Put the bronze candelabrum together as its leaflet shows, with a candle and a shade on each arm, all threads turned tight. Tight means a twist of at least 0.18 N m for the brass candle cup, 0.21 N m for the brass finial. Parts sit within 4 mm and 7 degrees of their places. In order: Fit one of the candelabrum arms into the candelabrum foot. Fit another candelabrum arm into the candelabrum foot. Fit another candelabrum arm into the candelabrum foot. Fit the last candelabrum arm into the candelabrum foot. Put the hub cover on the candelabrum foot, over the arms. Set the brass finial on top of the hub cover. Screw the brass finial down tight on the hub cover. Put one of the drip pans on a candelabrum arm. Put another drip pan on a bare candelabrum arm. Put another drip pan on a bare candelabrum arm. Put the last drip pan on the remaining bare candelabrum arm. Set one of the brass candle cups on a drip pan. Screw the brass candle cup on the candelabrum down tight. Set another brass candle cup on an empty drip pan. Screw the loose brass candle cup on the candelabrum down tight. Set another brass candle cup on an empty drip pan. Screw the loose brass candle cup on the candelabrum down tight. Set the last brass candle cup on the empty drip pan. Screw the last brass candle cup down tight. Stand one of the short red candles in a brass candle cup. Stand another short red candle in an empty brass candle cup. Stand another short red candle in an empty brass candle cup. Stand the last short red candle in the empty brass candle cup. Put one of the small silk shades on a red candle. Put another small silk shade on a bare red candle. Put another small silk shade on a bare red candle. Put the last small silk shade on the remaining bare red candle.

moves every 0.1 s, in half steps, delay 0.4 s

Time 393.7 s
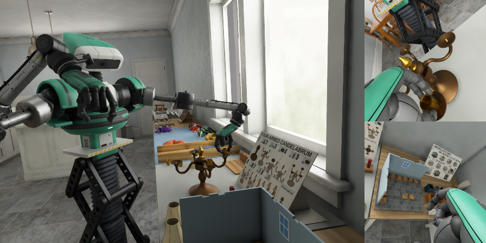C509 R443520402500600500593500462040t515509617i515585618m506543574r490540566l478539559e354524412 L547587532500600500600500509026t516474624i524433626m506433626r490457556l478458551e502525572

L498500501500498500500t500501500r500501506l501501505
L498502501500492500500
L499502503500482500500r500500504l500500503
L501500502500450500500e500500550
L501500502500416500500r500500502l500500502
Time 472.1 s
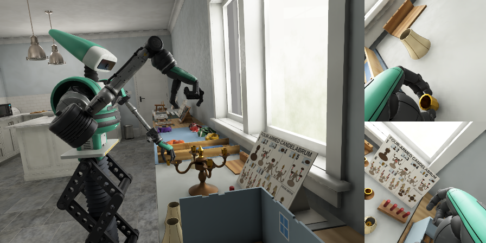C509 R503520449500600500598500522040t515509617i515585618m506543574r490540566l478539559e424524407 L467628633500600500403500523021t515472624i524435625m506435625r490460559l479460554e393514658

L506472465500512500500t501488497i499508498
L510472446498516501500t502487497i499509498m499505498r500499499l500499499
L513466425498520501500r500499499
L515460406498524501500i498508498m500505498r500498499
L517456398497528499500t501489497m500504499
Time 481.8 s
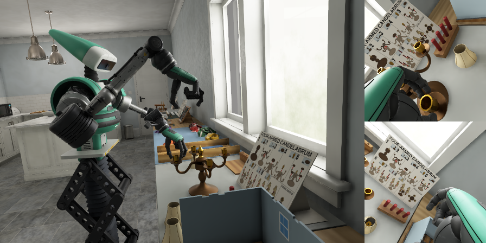C509 R503520449500600500598500522040t515509617i515585618m506543574r490540566l478539559e424524407 L486586519500600500407500537035t515478624i524428625m506428625r490460566l479461560e451549613

L496500501500474500500t500498500i500502500m500501500
L497500502500466500500t500495500i500504500m500504500e506508472
L498500501501466502500i500504500
L500500500502478499500t500496500i500504500m500504500
Lt500496500i500504500m500504500
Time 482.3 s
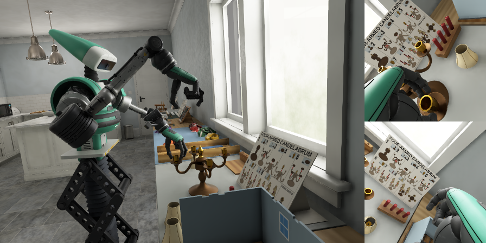C509 R503520449500600500598500522040t515509617i515585618m506543574r490540566l478539559e424524407 L486586519500600500405500530035t515478624i524428625m506428625r490460566l479461560e451550611

L500500500500506500500i500504500
L498500501501520502500t501495499i500501500m500501500l500500499
L498500501501550502500t501489497i499504499m500503499r500500497l500500497
L498500501500580500500t501484495i499507498m500506498
L501500502498596501500r500500497l501500497e491458566
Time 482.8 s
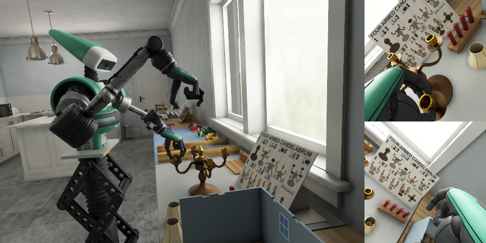C509 R503520449500600500598500522040t515509617i515585618m506543574r490540566l478539559e424524407 L486586519501600500401501512024t515473624i524433625m506434625r490460566l479461560e452551607

L501498502498600501500t500485496i499509497m500508497r500500497l501499497
L501498502497598499500
L502500499497598499500t500486496r500500497l500500498
L502498499498600501500i499509498r500500497l500500498
L502498499498600501500
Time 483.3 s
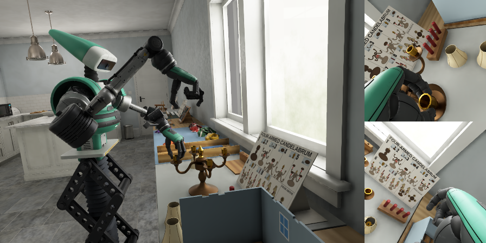C509 R503520449500600500598500522040t515509617i515585618m506543574r490540566l478539559e424524407 L486586519500600501424499565021t516470624i524434625m506434625r490460562l479461556e450543620

L502498499498600501500r500499498l500499498
L502498499498600501500
L502498499498600501500
L501500497498600501500t499486496i499508498m500506498r499499499l500499499
L501500497499600498500
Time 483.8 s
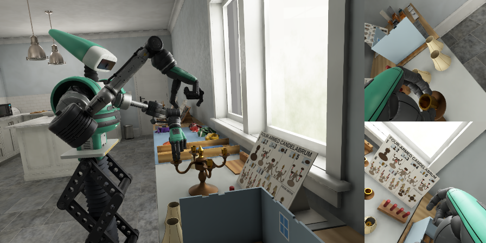C509 R503520449500600500598500522040t515509617i515585618m506543574r490540566l478539559e424524407 L486586519500600501502499600021t516470624i524434625m506435624r490460558l479460553e454537617

L499500498499598498500t499487496r500499499l500499499
L499500498500592500500i498507498r500498499e524476413
L499498498502584499500t499490498i499505499m500504499r500499499
L500498500502560499500t500496500i500502500m500501500r499500500
L500500500502532499500t501500500i501499500m500499500r500501501
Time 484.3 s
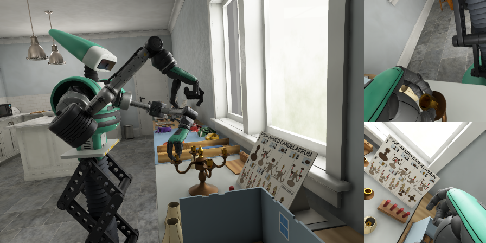C509 R503520449500600500598500522040t515509617i515585618m506543574r490540566l478539559e424524407 L486586519500600500579500561021t516471624i524434625m506435625r490458557l478459551e462536597

L500500500502512499500t500501500i500499500m500498500
Li500498500m500498500
Lt499502500i500498500m500497500
Lt499505500i500495500m500495500r500501501l500501501
Lr500500503l500502504
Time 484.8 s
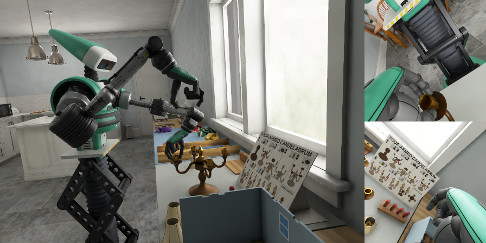C509 R503520449500600500598500522040t515509617i515585618m506543574r490540566l478539559e424524407 L486586519500600500599500513024t517472625i525433626m506434625r490458556l478458551e465533585

Lt499504500i499497500r500501503l501503504
Lr500501507l501501505
L499500503500494500500r500501505
L499498503500482500500r500500504l500500503
L501498502500452500500r500500502
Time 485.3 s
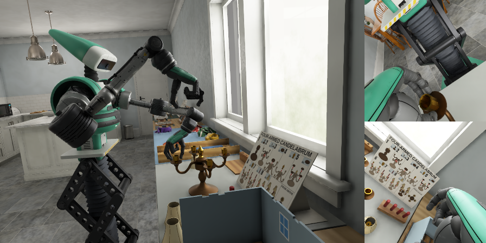C509 R503520449500600500598500522040t515509617i515585618m506543574r490540566l478539559e424524407 L486586519500600500599500512034t516477625i524428626m506428625r490459559l478460553e465533585

L500500500500422500500l500500502e488516573
L499500503500404500500r500500501
L499498503498400501500
L498498501498400501500
L497500499500402500500e468504583
